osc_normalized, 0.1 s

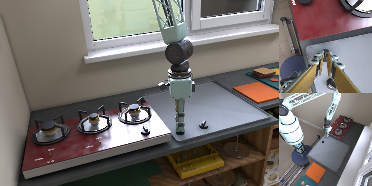R 338 -413 801, 0 0 -100, -34 -94 0, 10. Base. Camera 749 416 1409, -25 -87 -43, -95 31 -7

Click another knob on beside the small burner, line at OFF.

[0.009, -0.003, 0.087, 0.000, 0.000, -0.014, 1.00, 0.000, 0.000, 0.000]
